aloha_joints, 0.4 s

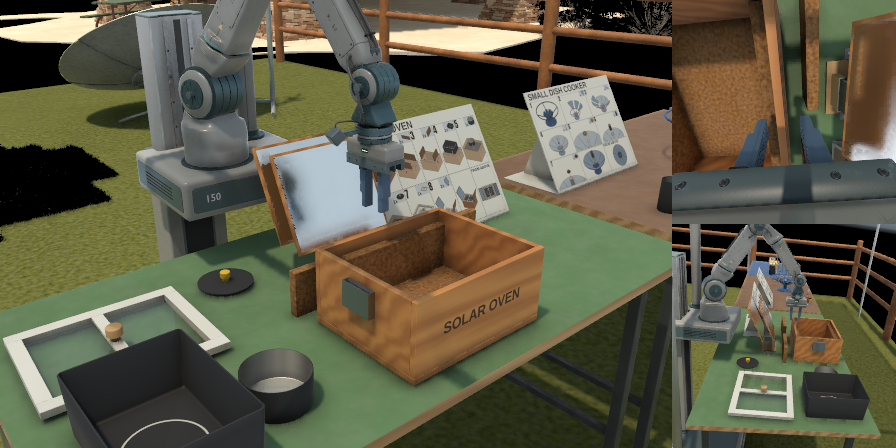R joints -20 28 -6 116 4 36 98, 495 118 207, 2 0 -100, -100 -6 -2, 34. Torso joints 599. Base. Camera 1415 -608 656, -76 52 -39, 57 82 -2
[-0.351, 0.481, -0.101, 2.024, 0.075, 0.622, 1.711, 0.31, 0.599, 0.000, 0.000, 0.000]

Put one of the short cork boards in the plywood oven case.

[-0.309, 0.516, -0.084, 2.202, 0.103, 0.428, 1.653, 0.31, 0.599, 0.000, 0.000, 0.000]
